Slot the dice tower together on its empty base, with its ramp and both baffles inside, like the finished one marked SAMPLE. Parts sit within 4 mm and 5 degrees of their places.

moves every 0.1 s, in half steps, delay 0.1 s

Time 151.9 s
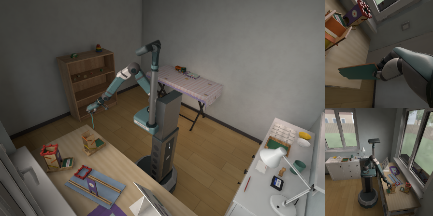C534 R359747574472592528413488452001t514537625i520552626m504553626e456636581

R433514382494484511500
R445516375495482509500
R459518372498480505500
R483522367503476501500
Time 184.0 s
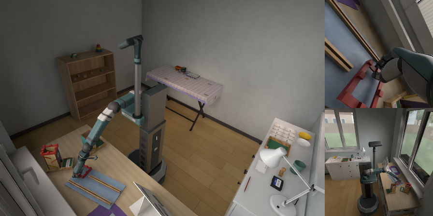C534 R366806458483598505463499407009t516533624i522557625m504557625e423700542

hold
hold
hold
R500480511501504497500
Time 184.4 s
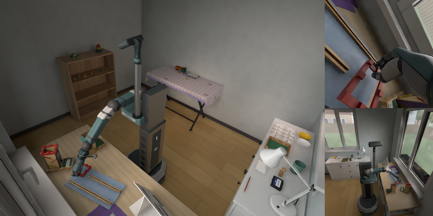C534 R366804458483598506463499407009t516533624i522557625m504557625e423699542

R499458524503508492500
R497426540504512490500
R498406555506514487500
R500390565506516487500
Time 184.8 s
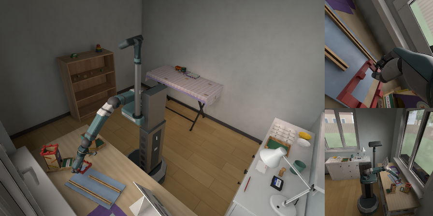C534 R366796463487599508459502409009t516533624i522557625m504557625e423690544

R503388572506516489500
R502390581505514491500
R499394589504514494500
R496402597503512497500
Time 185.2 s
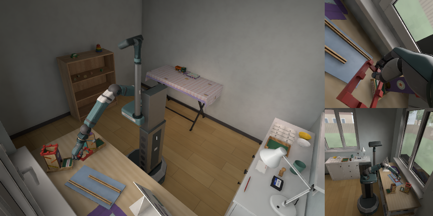C534 R367771479496599512449508415009t516533624i522557625m504557625e426661556

R492414604502510499500
R486434609501508504500
R481454607501506508500
R481476587501504508500
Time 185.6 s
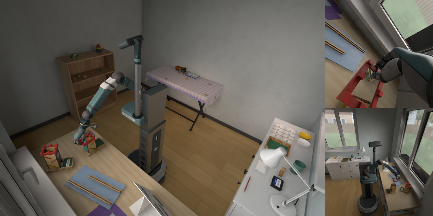C534 R365755500495599513443508418009t516533624i522557625m504557625e430645571

R483490561501502508500
R489498532i499492497m501494497
R494500513
hold
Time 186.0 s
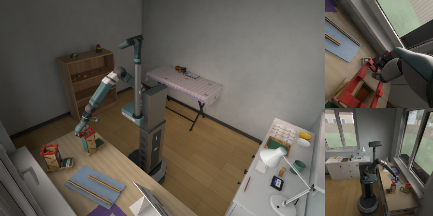C534 R363753511491599513441505419009t516533624i521557625m504557625e431642575

hold
B501500500
B509500500
B521500499
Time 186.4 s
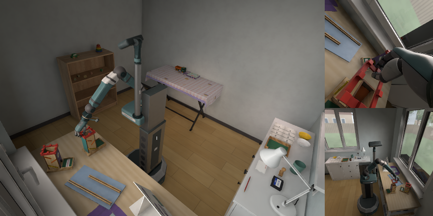C534 R362753511491599513441505419008t516533624i521557625m505557625e430642575

B530500499
B526500498
hold
hold
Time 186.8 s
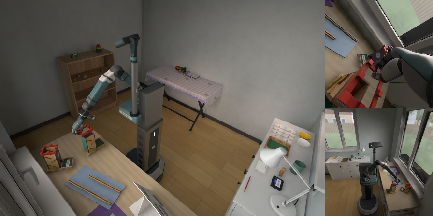C534 R353753519491599513441505419008t516533624i521557625m505557625e422642582

hold
hold
hold
hold
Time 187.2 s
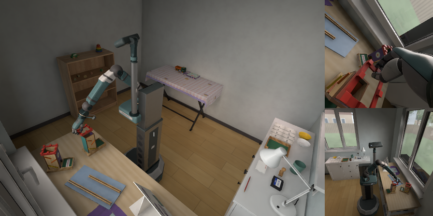C534 R354753518491599513441505419008t516533624i521557625m505557625e423642581

hold
hold
hold
hold
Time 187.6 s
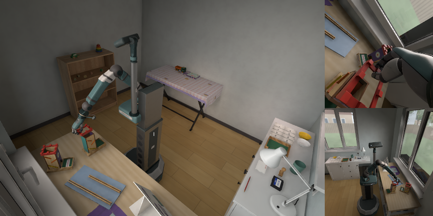C534 R354753518491599513441505419008t516533624i521557625m505557625e423642581

R510514509
R518528517
R515538516498500501500
R506536509
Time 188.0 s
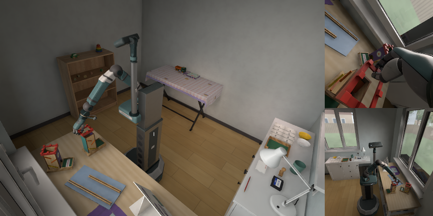C534 R356757520491599513441505419008t516533624i521557625m505557625e422642581

R501524502
R500510500
R500500500500500500500
hold
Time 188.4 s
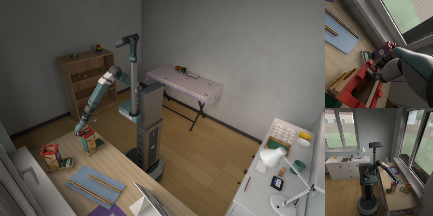C534 R357761520490599512441504420008t516533624i521557625m505557625e421644580

hold
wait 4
R500504500
R501510502
R501512502
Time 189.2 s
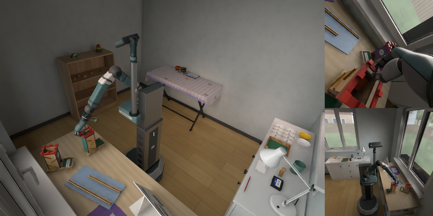C534 R357761520491599512441504420008t516533624i521557625m505557625e421644580

R501512502
R503508503
R504502505
R504500505
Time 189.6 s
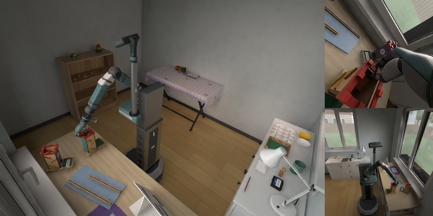C534 R357764521491599513441505420008t516533624i521557625m505557625e420645579

R501502504
hold
hold
R502500499
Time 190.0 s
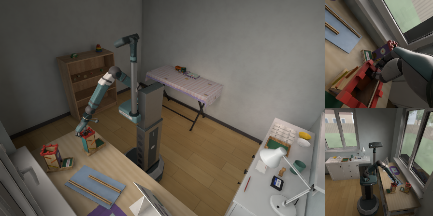C534 R357764521490599512441504420008t516533624i521557625m505557625e420645580

R505500496
R507500495
R507500495500498500500
R503502497
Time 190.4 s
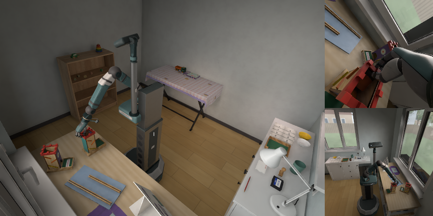C534 R358764521491599512441504419009t516533624i521557625m505557625e421645579

R502504499
R500508500
R498510501
hold
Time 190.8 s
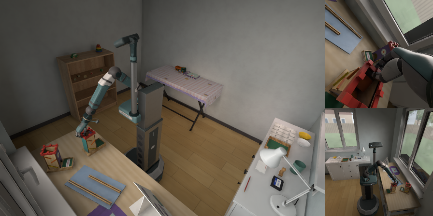C534 R358765521490599512442504419009t516533624i521557625m505557625e420645578

R497500499
hold
hold
R501500502
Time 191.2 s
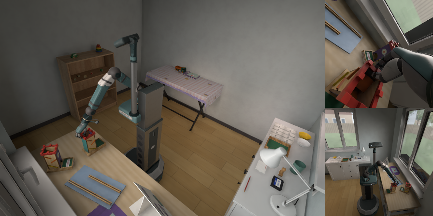C534 R358766520490599512442504419009t516533624i521557625m505556625e420646578

R501502504t501510497i499495498m500495498
Rt500503499i500498499m500498499
Rt500499500i500501500m500501500
Rt500497500i500503500m500503500
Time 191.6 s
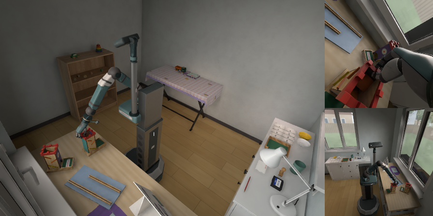C534 R358766521490599512441504419010t516532624i521557625m505557625e420646578

Rt500495500i500505500m500505500
Rt500491500i500511500m500512500
Rt500494500
hold
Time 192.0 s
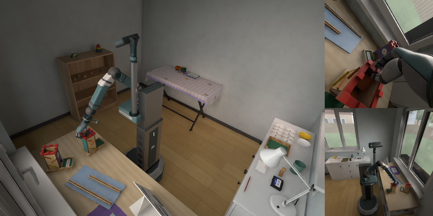C534 R358766521490599512441504419025t516525624i521565625m505565625e420646578

Rm499502500
hold
Rt499500500
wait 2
R500474500
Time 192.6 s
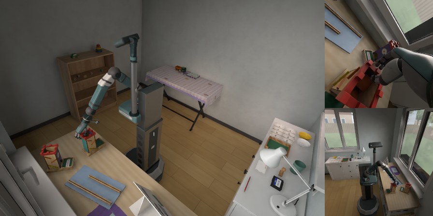C534 R358766521490599512441504419031t515524624i521569625m504569625e420646578

R503448503t500494500i500507500m500507500
R523424521t500486500i500515500m500515500
R545414542
R562412557500502500500i500508500
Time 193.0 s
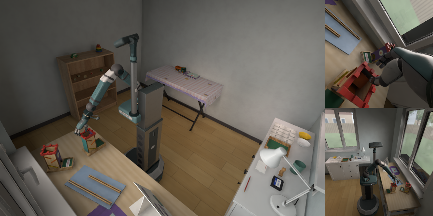C534 R362752525490599512441504419054t515513624i521582625m504582625e428637586

R569420563
R558440552
R541460537
R519482520
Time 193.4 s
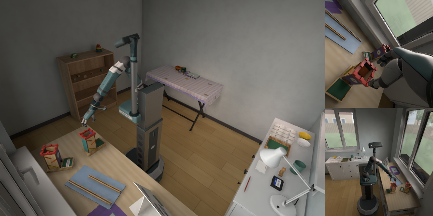C534 R374739535490599512441504419059t515510624i521584625m504584625e442627598

R505494507
hold
R500500500
hold
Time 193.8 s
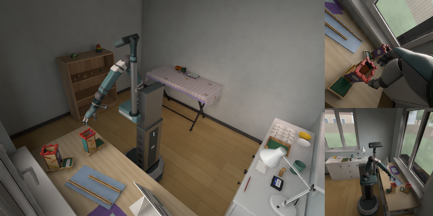C534 R374739536490599512441504419059t515510624i521584625m504584625e443626599

hold
hold
hold
hold
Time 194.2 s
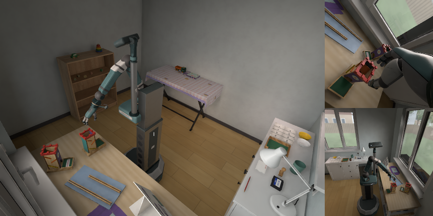C534 R374739536490599512441504419059t515510624i521584625m504584625e443626599

hold
hold
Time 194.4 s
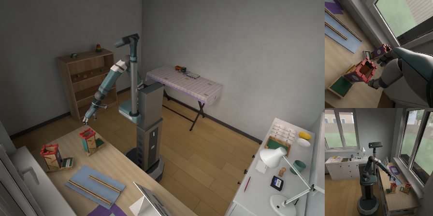C534 R374739536490599512441504419059t515510624i521584625m504584625e443626599

hold
R500500500500500500500
done
